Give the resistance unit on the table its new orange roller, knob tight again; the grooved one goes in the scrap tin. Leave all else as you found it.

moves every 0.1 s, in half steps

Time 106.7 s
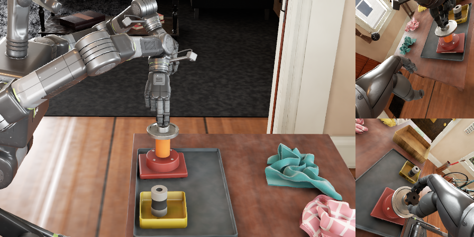C527 R494688615500600499504499400037t513521624i524573626m506573626r490543556l478542551e451622577 L492675685500600500426500567056t515489625i523418626m506418625r490460566l478461559e434668753

R497498497500402500500t500497500i500502500m500502500
R497496499500382500500t501494500i500505500m500505500r500499502l500499501
R497498499502376499500m500505499r500497503l500499503e475484404
R497498499502376499500t502497500r500498506l500499503
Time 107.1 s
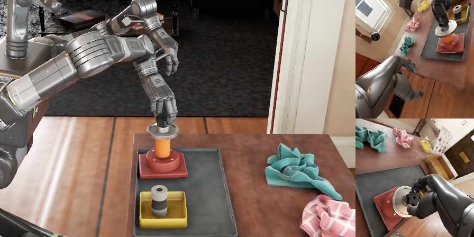C527 R494688615500600500569500428046t513516624i524577626m506578625r490541558l478541552e448618563 L492675685501600500426500567056t515489625i523418626m506418625r490460566l478461559e434668753

R497498497500376500500m500501500r500499504l501498506
R497496497500376500500r500500503l500499503
R498498496500378500500r500500502l500500503e477546384
R498498496502382499500r500500502l500500502
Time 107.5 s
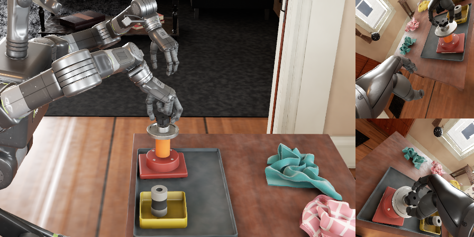C527 R494688615500600499600500502048t515515624i524578626m506579625r490540562l478540557e443623541 L492675685501600500426500567056t515489625i523418626m506418625r490460566l478461559e434668753

R498498496502390499500r500500502l501499503
R499498498503400501500r500500502l501500501
R501498497503412501500t500506500i500494500m500494500r500500502l501500501
R501498497503430501500t500511500i500488500m500489500r500500502e503542477
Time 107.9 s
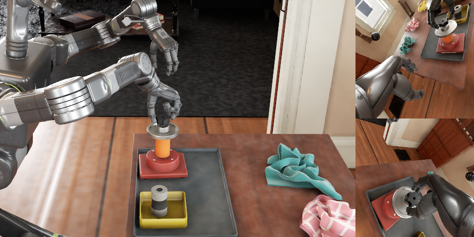C527 R494687615500600499576501565046t515516624i524577626m506577625r490540565l479539559e441635528 L492675685500600500426500567056t515489625i523418626m506418625r490460566l478461559e434668753

R501500497503472501500t500512500m500488500
R499498498500526500500t500504499i500499499m500499499
R497500499500568500500t500510498i499499499m500499498r500500498l500500498
R497500499500592500500t501517496i499496498m500495497r500500497
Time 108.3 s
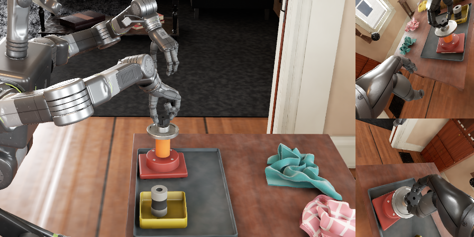C527 R494688615500600499580501561035t515521624i524571625m506572625r490540566l479539559e441633529 L492675685501600500426500567056t515489625i523418626m506418625r490460566l478461559e434668753

R500498500500600500500i499494499l501500497
R500498500500610500500t502516496i499492498m500491497r500500497
R500498500500620500500m499490498r500500497l501500497e520442604
R499498498500624500500r500500497
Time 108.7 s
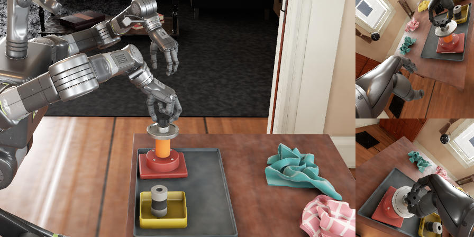C527 R494688615499600501600501494033t514523624i524570625m506572625r490540562l480539556e443622543 L492675685500600500426500567056t515489625i523418626m506418625r490460566l478461559e434668753

R499498498497626499500t503516497r500500497l500500498
R497498499498626501500r500500497l500500498
R497498499498628501500e524498618
R497498499498626501500m500492497r500501498l500501498
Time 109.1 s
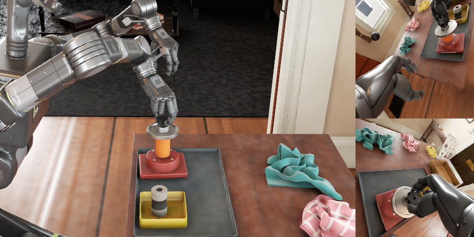C527 R495688615500600500563500422033t515522624i523570625m506571625r491540559l479539553e448618564 L492675685500600500426500567056t515489625i523418626m506418625r490460566l478461559e434668753

R496498500498622501500t502513497i500495499m500494498
R496498500501600502500t501504500i500498500m500498500r500500501l500500501
R496498500501564502500t500499500i500501500m500501500
R496498500501504502500t500498500
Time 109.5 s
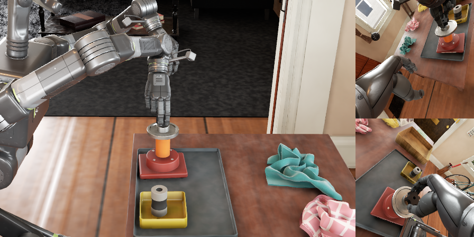C527 R495688615500600500502500400035t514522625i524571625m506573626r491540559l479540553e451622577 L492675685500600500426500567056t515489625i523418626m506418625r490460566l478461559e434668753

R496500500500450500500t500498500i500502500m500501500
R495498498500408500500t500497500i500502500m500502500e481472450
R497498497500386500500t500494500i500505500m500505500r500500501l500500501
R499498498500378500500t500495500i500506500m500505500r500500502l500499502
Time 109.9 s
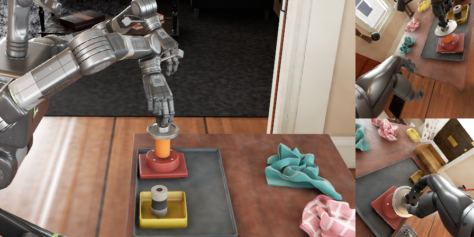C527 R494688615500600499549500413042t514518624i524575625m506575626r491540559l479540554e449618569 L492675685501600500426500567056t515489625i523418626m506418625r490460566l478461559e434668753

R499498498502374499500i500504500r500499503l501499503
R499496498502376499500i500501500l501499503e476510388
R497496497500376500500r500500502l500500502
R497498497500378500500r499500502l500500502
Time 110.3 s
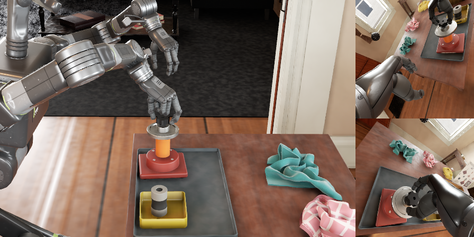C527 R494688615500600499598500478049t514515624i524578625m506579626r491539562l479538557e444620548 L492675685501600500426500567056t515489625i523418626m506418625r490460566l478461559e434668753

R497500497502382499500
R499498498502390499500r500500502l500500502e483558414
R501498497502398499500
R501498497503410501500t501505500i500496500m500495500r500501502
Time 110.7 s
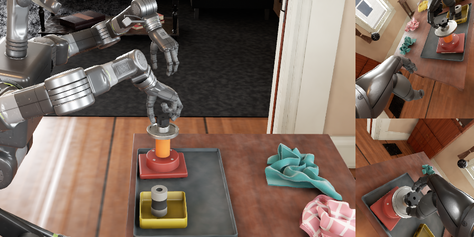C527 R494688615500600499586500550049t514515624i524578625m506579626r490539565l479539559e441630531 L492675685500600500426500567056t515489625i523418626m506418625r490460566l478461559e434668753

R501498497503426501500t501510500i500490500m500489500
R499498498503448501500t500512500i500488500m500488500
R499498498502472499500t500503499i500499500m500499499
Rt500508498i499500499m500500498r500501498l500501498
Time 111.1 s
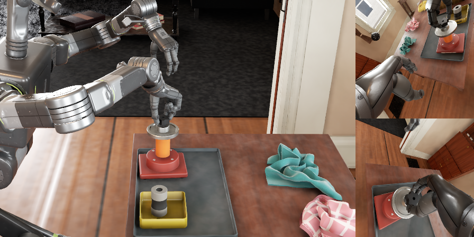C527 R494688615500600500561500579035t516520625i524570626m506570626r490540566l479539560e442638527 L492675685500600500426500567056t515489625i523418626m506418625r490460566l478461559e434668753

Rt500515496i499497498m500497497r500500497l501500497
Rt500516497i499495499m500495498r500500497l501501497
R500498500500502500500t500517496i499493499m500493498r500500497l501501497
R500498500498526501500r500500497e495474509
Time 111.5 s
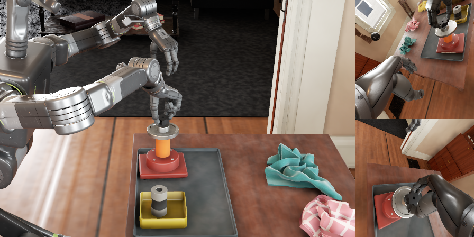C527 R494688615500600500561500579034t516522624i524571625m506571624r490540563l479540556e442639526 L492675685501600500426500567056t515489625i523418626m506418625r490460566l478461559e434668753

R498498501498558501500i499493499r500500497l500500498
R498498501500586500500r500500497l500500498
R498498501500596500500t500516497l500500498
R499498498500602500500r500501497l500501498
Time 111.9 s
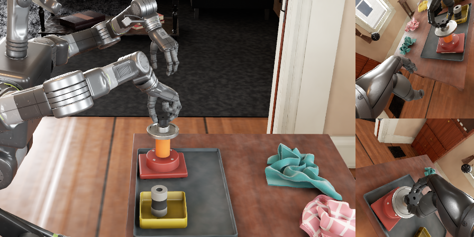C527 R494688615500600500590500543034t515522624i524571625m506571624r490540559l479540553e441629532 L492675685500600500426500567056t515489625i523418626m506418625r490460566l478461559e434668753

R499498498500612500500e515438591
R499500498500622500500
R497500499498626501500r499501499l500501499
R497500499498628501500e525472626
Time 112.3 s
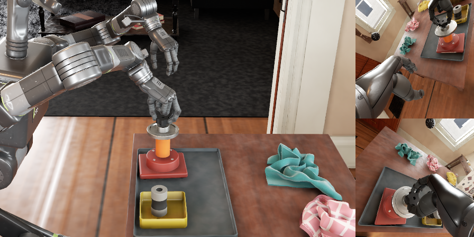C527 R494688615500600501594501467034t514522624i524571625m506571624r490541557l478541552e444619550 L492675685500600500426500567056t515489625i523418626m506418625r490460566l478461559e434668753

R497500499498626501500
R497500499498626501500t502516496m500492498r500501499l500500499
R497500499498626501500
R497500499500616500500t502510498i500496499m500495499
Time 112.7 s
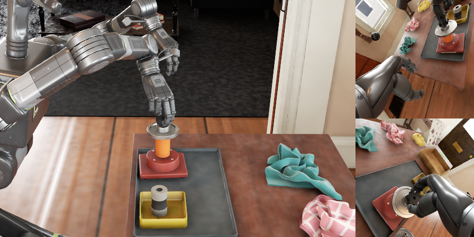C527 R495688615500600500539500408034t514523624i524571625m506571625r490542556l478542551e449619571 L492675685500600500426500567056t515489625i523418626m506418625r490460566l478461559e434668753

R496500500500590500500t500501500i500499500m500499500r500500501l500500501
Rt500499500i500501500m500501500r500499501l500500501
R496500500501486502500t500498500i499501500e496494500 L497496497
R497500499501434502500t500498500i499502500m500501500
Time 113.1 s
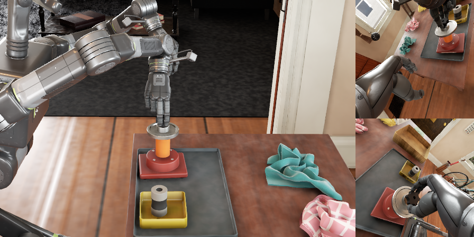C527 R494688615500600499505499400037t514521624i524573625m506573625r490541557l478542552e451621577 L492675685500600500426500567056t515489625i523418626m506418625r490460566l478461559e434668753

R497498497500398500500t500497500i500502500m500502500
R497496499500382500500t500494500i500505500m500506500r500500502l501499502
R497496499502376499500t501495500i500504500r500499504l501498503e476484402
R499498498502374499500m500503500l501497504
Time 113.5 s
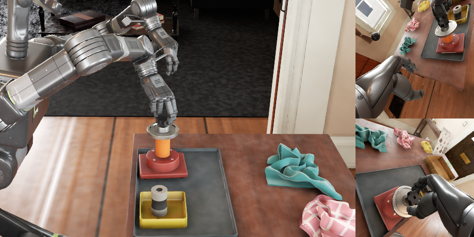C527 R494688615500600499570500429047t514516624i524577625m506578625r490541559l478540553e447617563 L492675685501600500426500567056t515489625i523418626m506418625r490460566l478461559e434668753

R498496496502374499500r500499506l501498503
R497498497500376500500l501499503
R498498496500378500500r500501503e476544388
R499498498502382499500r500500502l500500502
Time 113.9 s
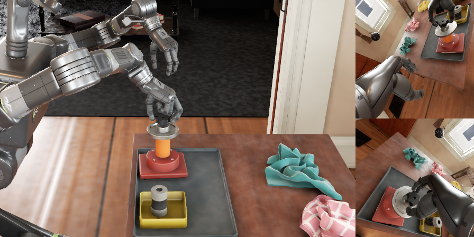C527 R494688615499600499600501504048t515515624i523578625m506579625r490540565l479538557e443622541 L492675685500600500426500567056t515489625i523418626m506418625r490460566l478461559e434668753

R499498498502392499500
R499498498502400499500t500501500l500501502
R501498497503414501500t500506500i500494500m501494500
R501498497503432501500t500512500i500488500m501489500
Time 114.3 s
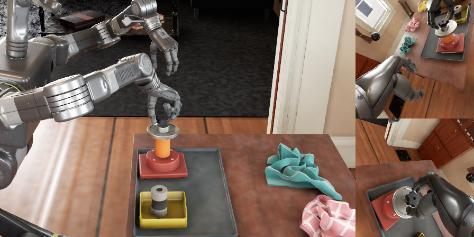C527 R494688615500600499575501566046t515516624i523577625m506577625r490540566l479539559e441633528 L492675685501600500426500567056t515489625i523418626m506418625r490460566l478461559e434668753

R498498496503476501500t500512500m500489500
R497498497500530500500t500502500i500501500m500501500e493472509
R497498499500574500500t500508498i500500499m500501499r500501498l500500498
R497500499500594500500t501514496i499496498m500496497r500500497
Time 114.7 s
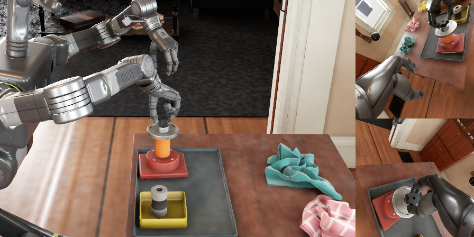C527 R494688615499600499581501559036t515521625i524572625m507573625r490540565l479539559e440631529 L492675685501600500426500567056t515489625i523418626m506418625r490460566l478461559e434668753

R498500501500600500500t502514496i499493498m499493497l501500497
R500498500500610500500t503516496i499491498m499490497r500500497e513438588
R500498500497620499500t503515497r500500497l501501498
R499498498497626499500m500491498r500500497l501500498
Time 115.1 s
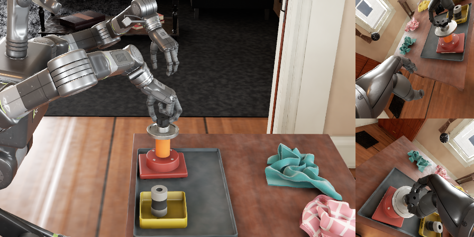C527 R494688615499600500600501492033t515523624i524570625m506572624r490540562l479540556e442620544 L492675685500600500426500567056t515489625i523418626m506418625r490460566l478461559e434668753

R499498498497628499500r500500497l500500498
R497498499500628500500e524486622
R497498499500628500500t503516496r500501497l500500498
R497498499498626501500
